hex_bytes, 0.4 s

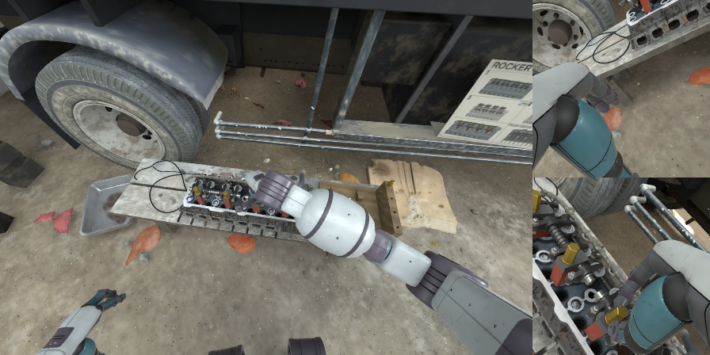R -35 666 372, 1 100 0, -33 0 95, 6, tips 22 40 152, 28 79 154, 9 56 87. L -431 695 -18, 0 100 0, 10 0 -100, 119, tips 21 13 152, 30 -130 154, 6 -130 154. Base. Head -6 55. Camera 1188, 0 82 57, 100 0 0

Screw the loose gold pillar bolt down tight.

800800800800800800FF27F388E7F781076F7EA800800800800800800800800800000800800800800800800800800800800800800800800
